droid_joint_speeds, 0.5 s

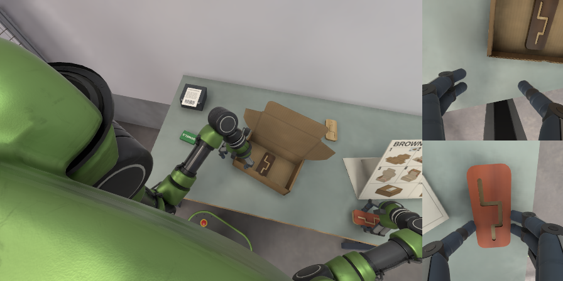R joints 36 4 96 32 -78 124, 477 -439 43, -2 0 -100, -94 -34 2, 47, tips 0 -32 144, 12 32 146, -12 32 146. L joints -8 -9 128 42 -107 115, 377 105 146, 1 0 -100, -2 -100 0, 80, tips 0 49 145, 12 -48 147, -12 -47 147. Torso joints 670. Base. Camera 87 33 856, 39 25 -89, 53 -85 0

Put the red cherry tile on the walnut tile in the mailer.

[0.00, 0.01, 0.05, 0.00, -0.05, 0.03, 0.74, 0.000, 0.000, 0.000, 0.000, 0.000, 0.000, 0.000, 0.000, 0.000, 0.00, 0.00, 0.00, 0.00, 0.00, 0.00, 0.37, 0.000, 0.000, 0.000, 0.000, 0.000, 0.000, 0.000, 0.000, 0.000, 0.000, 0.000, 0.000, 0.000]
